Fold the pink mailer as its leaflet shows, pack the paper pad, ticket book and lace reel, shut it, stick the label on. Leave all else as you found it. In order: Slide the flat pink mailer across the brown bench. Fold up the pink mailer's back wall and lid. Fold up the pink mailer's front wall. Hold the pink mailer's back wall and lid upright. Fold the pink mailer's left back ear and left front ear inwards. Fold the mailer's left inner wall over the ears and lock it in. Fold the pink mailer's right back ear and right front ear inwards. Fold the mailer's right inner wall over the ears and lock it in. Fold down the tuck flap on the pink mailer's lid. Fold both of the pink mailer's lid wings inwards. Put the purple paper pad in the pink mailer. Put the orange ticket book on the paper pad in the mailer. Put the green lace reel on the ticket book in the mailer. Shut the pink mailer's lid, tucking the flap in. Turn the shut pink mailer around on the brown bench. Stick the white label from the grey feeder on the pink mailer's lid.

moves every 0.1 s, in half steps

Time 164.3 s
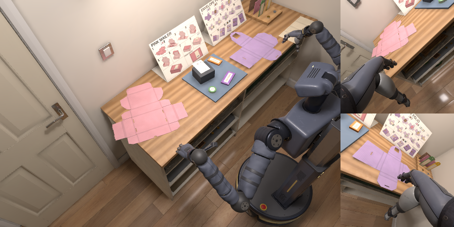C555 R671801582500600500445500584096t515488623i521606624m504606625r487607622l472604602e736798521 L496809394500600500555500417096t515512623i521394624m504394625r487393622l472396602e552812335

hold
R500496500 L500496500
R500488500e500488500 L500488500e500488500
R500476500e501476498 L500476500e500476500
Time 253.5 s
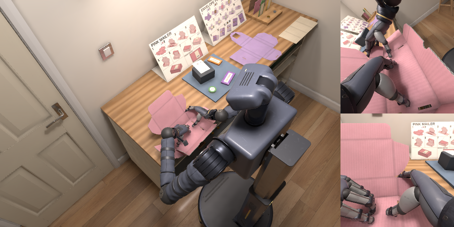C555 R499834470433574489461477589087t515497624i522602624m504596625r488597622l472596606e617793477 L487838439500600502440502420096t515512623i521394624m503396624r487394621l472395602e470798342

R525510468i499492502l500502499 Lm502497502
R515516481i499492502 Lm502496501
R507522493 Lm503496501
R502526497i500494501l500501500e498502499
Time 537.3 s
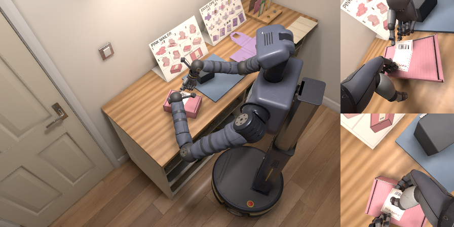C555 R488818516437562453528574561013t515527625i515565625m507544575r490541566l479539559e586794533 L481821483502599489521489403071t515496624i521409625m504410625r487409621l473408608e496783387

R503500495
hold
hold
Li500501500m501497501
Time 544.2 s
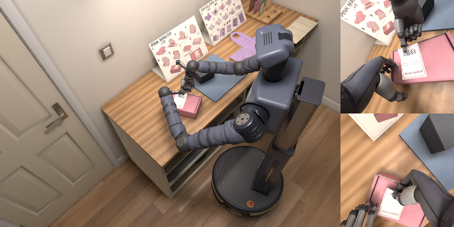C555 R485820512445565447530574560000t515541624i517550625m507545563r490543556l478542551e580793531 L471817490500599489504489401074t515496624i521410625m504405626r487409621l473408608e492777396

R501500498500502500500e499496504 L566508473
L556520476
R499500502 L534524487
L512522496498500499500
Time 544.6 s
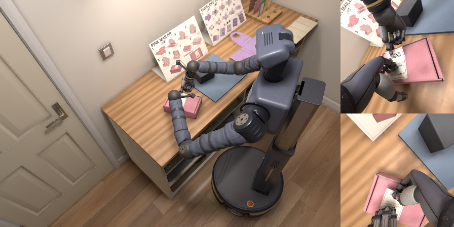C555 R485820512445565448530574560000t515541624i517550625m507545563r490543556l478542551e580793532 L483820486500599489504489401072t515496624i521410625m504409626r487409621l473408608e495781390

L501514498
Rt502514494i503484493 L501512498
Rt501505498i501495498
Rt500499500i500501500
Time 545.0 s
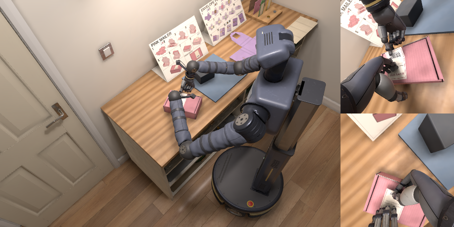C555 R485820512445565448530574560000t515541624i517551625m507545563r490543556l478542551e580793532 L483821486500599490504490401072t515496624i521410625m504410625r487409621l473408608e495782390

Rt500498500i500502500
Rt500497500i500503500
Rt500496500i500504500
Rt500490500i498512499m500499505r500498504l501498502 Lm501500500
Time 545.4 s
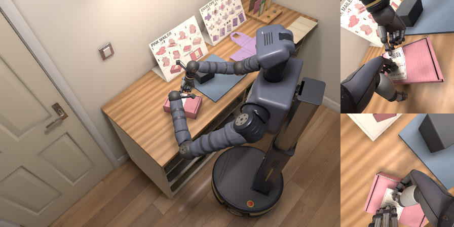C555 R485820512445565448530574560000t515538624i517555626m507545563r490543556l478542551e580793532 L483821486500599490504490401072t515496624i521410625m504410625r487409621l473408608e495782390

Rt500491501i498513499m500499504r500499503l501498503
Ri498512499m500499507r500498506l501498506 Li500501500m501500501
Ri499508499
Ri499505500m499501504
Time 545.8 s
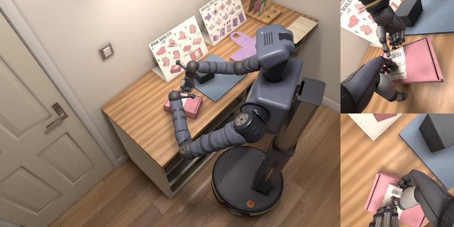C555 R485820512445565447530574560012t515529625i515567624m507543570r490540562l479539557e580793532 L483821486500599490504490401072t515496624i521410625m505409625r487409621l473408608e495782390

R502500504m499500502r500500502l500500502
R502500501i499503501m500500502r500500502l500500502
R500498500i499502501m500500502r500500502 Lm500502501
Ri499501501m500500502r500500502 Li500499500
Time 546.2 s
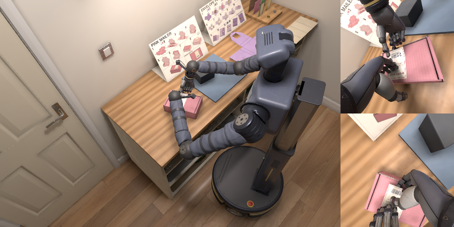C555 R485819512445565448530574560013t515528625i515570625m506544572r490540564l478539559e580793532 L483821486500599490504490401072t515496624i521410625m505409625r487409621l473408608e495782390

R500498497i500499501m500500502
R498496496i500498501
R496496495i500497500r500500501 Lm499501501
R496496495i500496500
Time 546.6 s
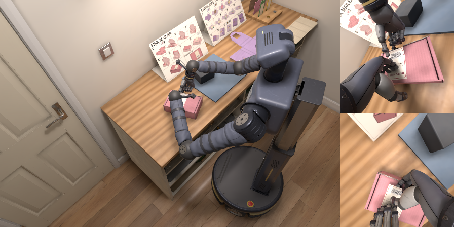C555 R485818512445565448531574560013t515528625i514569626m506543574r490540566l478539559e579792531 L483821486500599490504490401072t515496624i521410625m504410625r487409621l473408608e495782390

R496498495
R496498495i500497500 Lm500501502
hold
L498512496
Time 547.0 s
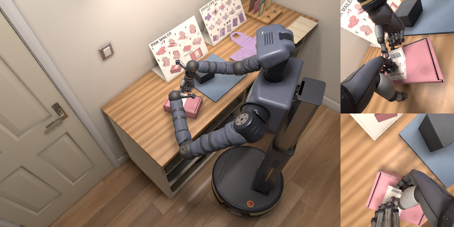C555 R485818511445565448530574560011t515528625i515565626m506543574r490540566l478539559e579792531 L483821486500599490504490401072t515496624i521409625m504410626r487409621l473408608e495782390

hold
Ri500500499
Lm500501501
Ri500501500
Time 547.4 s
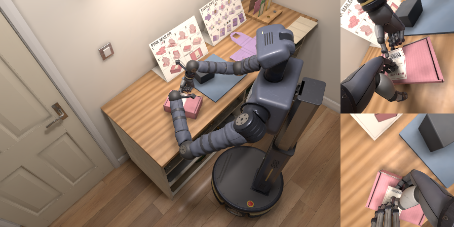C555 R485818511445565448530574560011t515528625i515564625m506544574r490540566l478539559e579792531 L483821486500599490504490401072t515496624i521409625m504410626r487409621l473408608e495782390

hold
hold
hold
R497502500
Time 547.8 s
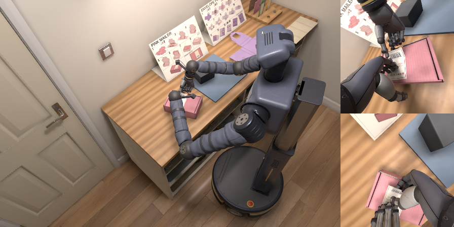C555 R485818511445565448530574560011t515528625i515565626m506544574r490540566l478539559e579792531 L483821486500600490504490401072t515496624i521409625m504410626r487409621l473408608e495782390

Lm500501500
hold
Lm500501500
Lm500500501
R500500503
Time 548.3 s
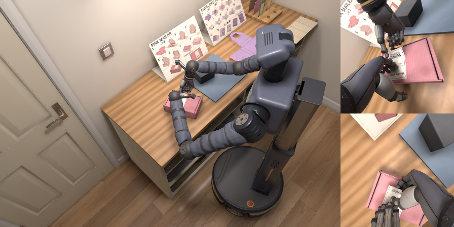C555 R485818511445565448530574560011t515528625i515565626m506544574r490540566l478539559e579792531 L483821486500599490504490401072t515496624i521409625m504410625r487409621l473408608e495782390

R503500507
R504500508
R506500509
R506502512
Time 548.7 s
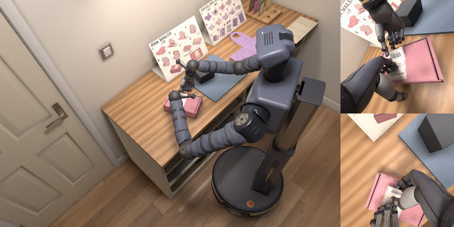C555 R486818512445565448530574560011t515528625i515565626m506544574r490540566l478539559e580792532 L483821486500599490504490401072t515496624i521409625m504409625r487409621l473408608e495782390

R507500515
R507500515 Lm500501501
R507500515
R511496520
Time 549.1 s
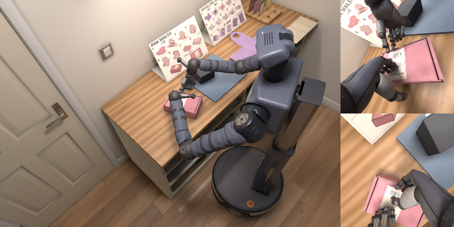C555 R487818515445565448530574560011t515528625i515565626m506544574r490540566l478539559e582792533 L483821486500599490504490401072t515496624i521409625m504409625r487409621l473408608e495782390

R516490526
R518486530 Lm499501502
R518486530
R514490525
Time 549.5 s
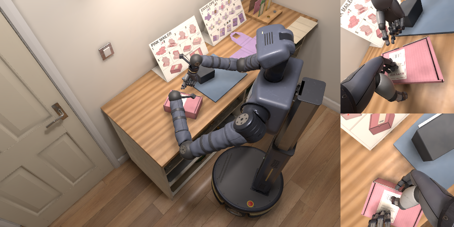C555 R491815521445565448530574560011t515529625i515565626m506544574r490540566l478539559e585791537 L483821486500599490504490401072t515496624i521409625m504410625r487409621l473408608e495782390

L498512496
hold
hold
Lm500500501
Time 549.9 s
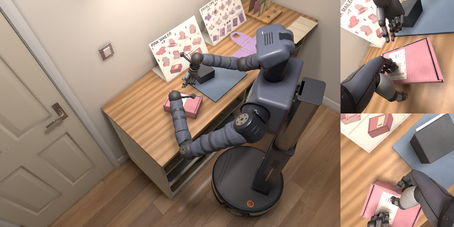C555 R492814522445565448530574560011t515529625i515565626m506544574r490540566l478539559e586791538 L483821486500599490504490401072t515496624i521409625m504410626r487409621l473408608e495782390

R502498501t500496500i500503500 L498510496
R524480504506494502500t500488500i500512500 L498496496
R546462508512486501500t500480500i500520500 L493480495
R558454508514482500500t500476500i500524500 L477480491m500501500
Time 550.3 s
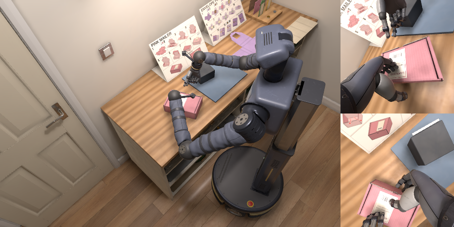C555 R497810523447567448527572564028t515517625i515577626m506544574r490540566l478539559e590790540 L482819485501599488504488401072t515496624i521409625m504410627r487409621l473408608e495781390

R559454510516480501500t500477500i500522500e538476536 L463490486m500500499
R558462508516480501500e540474537 L472506488
R553468508517480500500t500493499e543466543 L486516495
R552474509517480500500e546456546 L498522499
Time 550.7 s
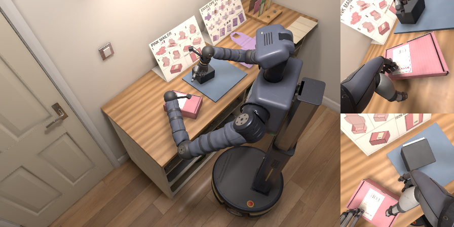C555 R510802525454573449516563576062t515495625i515599626m506544574r490540566l478539559e599784548 L477820483501599488504488401072t515496624i521409625m504410626r487409621l473408608e494780389

R552474509516478501500 L500520500
R552476509516478501500
R552476509516480501500 L502510497
R549478510516480501500 L501494498m501498501
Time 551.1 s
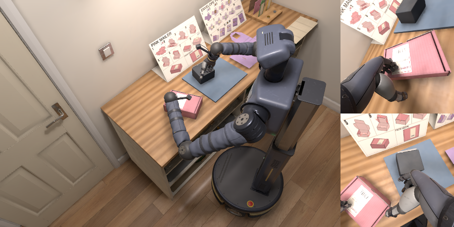C555 R522797527460579453503553585062t515494624i515599626m506544574r490540566l478539559e609777555 L477821484500599489504489401071t515496624i521409625m503411625r487409621l473408608e494780389

R546480508514482500500 L508480496
R530486506510488500500 L534480487e495494482
L558490477
L544506482
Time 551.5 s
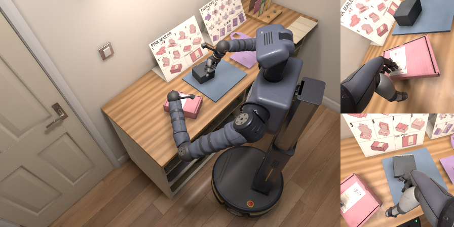C555 R528794529464582455495546589062t515494624i515599626m506544574r490540566l478539559e615772558 L484818481500599488504488401072t515496624i521409625m504409626r487409621l473408608e494780385

L517518493
L502522501
L499520502
L500514500m499500500
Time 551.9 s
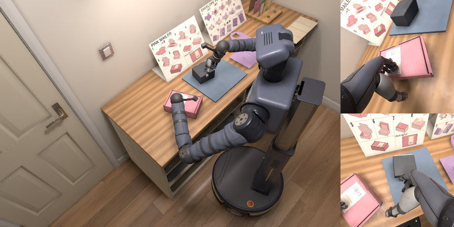C555 R528794529464582455495546588062t515494624i515599626m506544574r490540566l478539559e615772558 L486821481500599489504489401071t515496624i521409625m505411625r487409621l473408608e495781384

L500510497m499498500
L500494497
L500480503i500501500m500498501
L512478532
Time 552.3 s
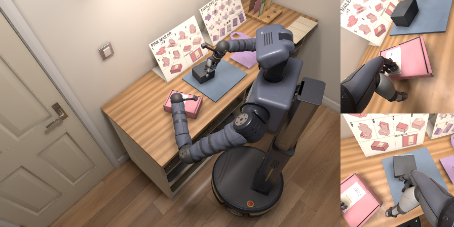C555 R528794529464582455495546588062t515494624i515599626m506544574r490540566l478539559e615772558 L486819480501599488504488401072t515496624i521409625m504409625r487409621l473408608e495781384

L523490558
L518506544
L507516517
L499522502
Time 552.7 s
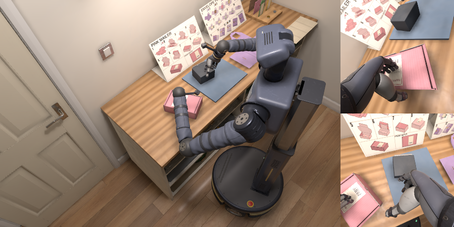C555 R528794529464582455495546588062t515494624i515599626m506544574r490540566l478539559e615772558 L489819489501599487504487401072t515496624i521410625m504409626r487409621l473408608e495781393

L500520497
L500512497
L500508497
L500492497
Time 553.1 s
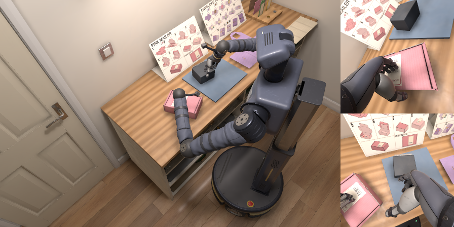C555 R528794529464582455495546588062t515494624i515599626m506544574r490540566l478539559e615772558 L489821489500599489504489401071t515496624i521410625m504410625r487409621l473408608e496782392

L494478498
L465478512
L444490522
L456506518
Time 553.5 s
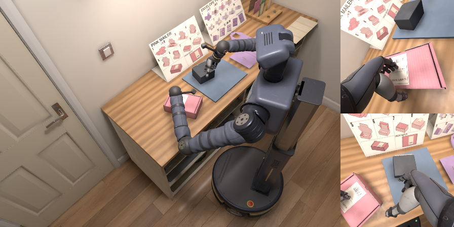C555 R528794529464582455495546589062t515494624i515599626m506544574r490540566l478539559e615772558 L482818491501599488504488401072t515496624i521410625m504409626r487409621l473408608e494779396

L483516507
L498520499
L501520498
L501512498
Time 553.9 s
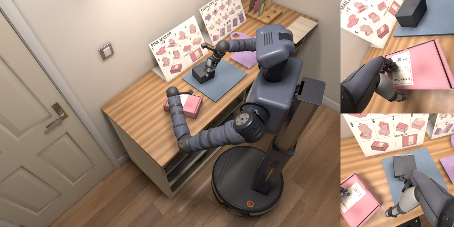C555 R528794529464582455495546588062t515494624i515599626m506544574r490540566l478539559e615772558 L480821492500599488504488401071t515496624i521410625m504410625r487409621l473408608e494780397

L500508497
L500492497
L500478503
L512478532
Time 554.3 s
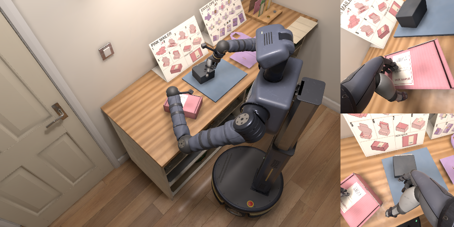C555 R528794529464582455495546588062t515494624i515599626m506544574r490540566l478539559e615772558 L480819492500599488504488401072t515496624i521410625m504409626r487409621l473408608e494779397

L523490558
L520506545
L507516517
L500522500
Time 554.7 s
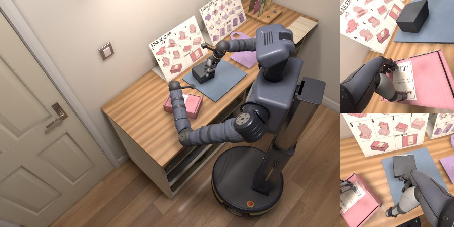C555 R528794529464582455495546588062t515494624i515599626m506544574r490540566l478539559e615772558 L484819501501599487504487401072t515496624i521410625m504409626r487409621l473408608e495779405

L498520496
L500512497
L500506497
L500490497
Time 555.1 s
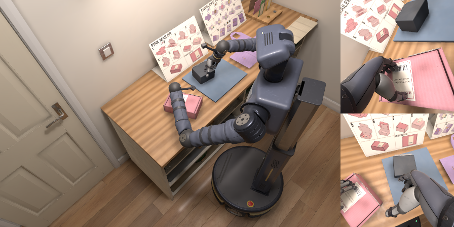C555 R528794529464582455495546589062t515494624i515599626m506544574r490540566l478539559e615772558 L483821501500599489504489401072t515496624i521410625m504409625r487409621l473408608e496779405

L505476496
L532476486m500501500
L559490475
L547508482
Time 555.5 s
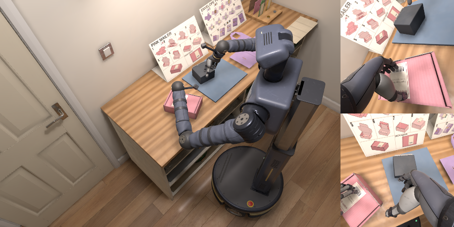C555 R528794529464582455495546588062t515494624i515599626m506544574r490540566l478539559e615772558 L490818498500599488504488401071t515496624i521410625m504410626r487409621l473408608e496781402

L518516495
L502522501
L499520502
L498512499
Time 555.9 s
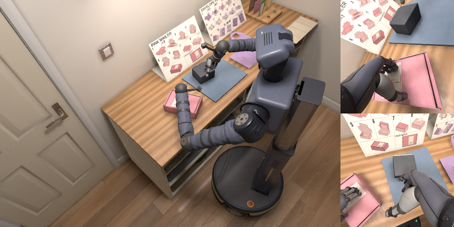C555 R528794529464582455495546588062t515494624i515599626m506544574r490540566l478539559e615772558 L492821497501599488504488401071t515496624i521410625m504411625r487409621l473408608e497782401

L500508497
Lm500498500
hold
Lm500498501
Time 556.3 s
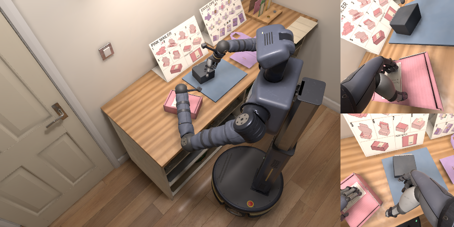C555 R528794529464582455495546588062t515494624i515599626m506544574r490540566l478539559e615772558 L492821497500599489504489401071t515496624i521410625m504411625r487409621l473408608e498783401

hold
L500502497
L500486497m500497501
L498464496t500503500i500496500m500494501r500497500l500497499
L493438483t500510500i500490500m500489500r500491500l499492497
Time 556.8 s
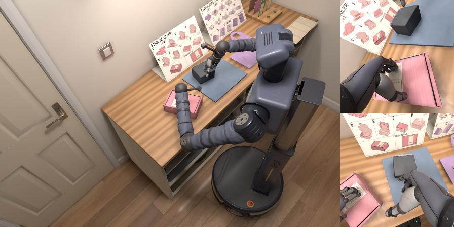C555 R528794529464582455495546588062t515494624i515599626m506544574r490540566l478539559e615772558 L492818497500599488504488401074t515497624i521409625m504407626r487408621l473407608e497781401

L487426462m500492499
L481434440m500496499r500494500e472472453
L477446428
L476460420
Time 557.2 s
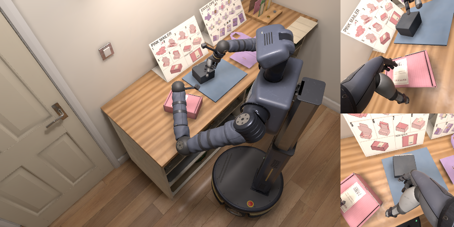C555 R528794529464582455495546588062t515494624i515599626m506544574r490540566l478539559e615772558 L488804485500599488504488401091t515506624i521400625m504400625r487399621l472400605e491776391

L475468417
L475474414
L475474414
R501500498 L476474415
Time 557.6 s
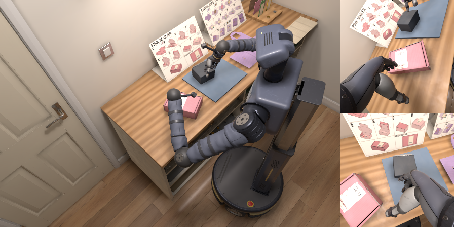C555 R528794529464582455495546588062t515494624i515599626m506544574r490540566l478539559e615772558 L483798467500599488504488401091t515507624i521400625m504400625r487399621l472400605e490773375

L477474421
L486484451
L494494484
hold
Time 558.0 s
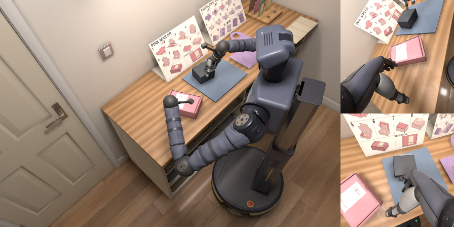C555 R528794529464582455495546589062t515494624i515599626m506544574r490540566l478539559e615772558 L480794456501599488504488401091t515507624i521400625m504400625r487399621l472400605e491770365

hold
hold
hold
hold
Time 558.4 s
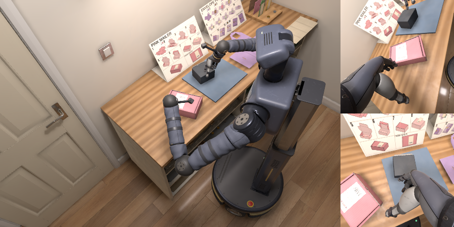C555 R528794529464582455495546588062t515494624i515599626m506544574r490540566l478539559e615772558 L480794456501599488504488401091t515507624i521400625m504400625r487399621l472400605e491770365

hold
hold
hold
hold
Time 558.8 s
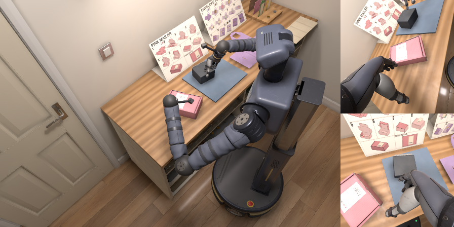C555 R528794529464582455495546588062t515494624i515599626m506544574r490540566l478539559e615772558 L480794456501599488504488401091t515507624i521400625m504400625r487399621l472400605e491770365

hold
hold
hold
hold
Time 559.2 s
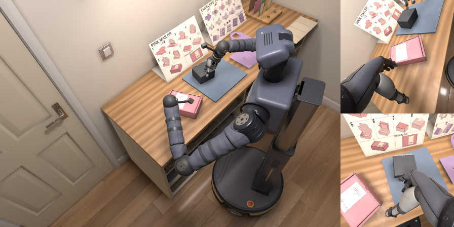C555 R528794529464582455495546588062t515494624i515599626m506544574r490540566l478539559e615772558 L480794456501599488504488401091t515507624i521400625m504400625r487399621l472400605e491770365

done
